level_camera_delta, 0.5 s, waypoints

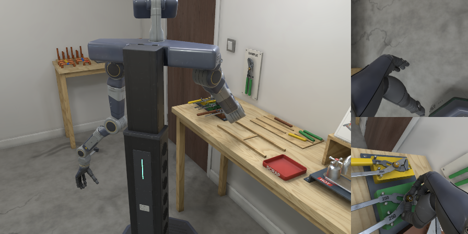R 270 720 1803, 2 100 2, 32 -3 95, 9, tips 18 30 106, 18 64 108, 7 43 68, -10 40 59, -22 40 54. L -504 1116 1507, 42 88 -22, 79 -48 -39, 96, tips 15 12 123, 21 -106 124, 4 -106 125, -13 -107 122, -28 -104 102. Base. Camera 1612, 0 41 91, 100 0 0

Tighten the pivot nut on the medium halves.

R500500503500388502501t500500500m499501505r500500505l501498505 L500500500500500500500 B500500500
